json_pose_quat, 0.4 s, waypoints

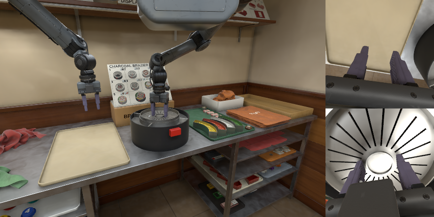R 220 69 139, 1 0 -100, 46 89 1, 63. L 150 400 218, 0 0 -100, 31 -95 0, 44. Base. Camera -655 164 448, 95 -12 -30, -13 -99 -1
{"right": {"position": [0.220, 0.069, 0.139], "rotation": [0.004, 0.239, 0.971, 0.003], "gripper": 0.063}, "left": {"position": [0.150, 0.400, 0.218], "rotation": [0.001, 0.988, 0.157, -0.001], "gripper": 0.044}, "base": [0.000, 0.000, 0.000]}

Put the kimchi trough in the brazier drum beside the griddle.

{"right": {"position": [0.222, 0.053, 0.168], "rotation": [0.001, 0.239, 0.971, 0.001], "gripper": 0.023}, "left": {"rotation": [0.000, 0.987, 0.163, -0.001]}}
